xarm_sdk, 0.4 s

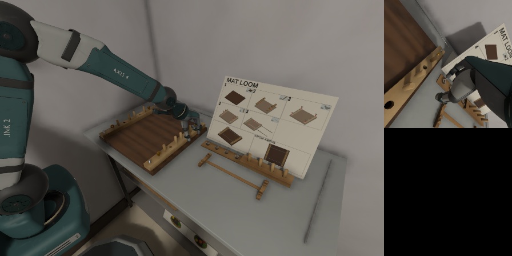R 595 -47 80, 2 -18 -98, 99 14 -1, 33, tips 15 13 125, 15 78 126, 7 43 74. Base. Camera 194 -486 526, 55 61 -57, 73 -69 -4
arm.set_servo_cartesian([595.1, -47.5, 80.3, -179.7, 10.3, 97.9])
arm.set_gripper_position(291)
arm.move_thumb(15.4, 12.9, 124.6)
arm.move_index(15.3, 78.4, 125.7)
arm.move_middle(6.6, 43.1, 73.7)
base.move(0.0, 0.0, 0.0)

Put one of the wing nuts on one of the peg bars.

arm.set_servo_cartesian([651.1, -71.8, 54.8, -180.1, 12.0, 98.4])
arm.set_gripper_position(268)
arm.move_thumb(15.2, 16.2, 124.1)
arm.move_index(15.3, 74.2, 125.2)
arm.move_middle(6.6, 43.1, 73.8)
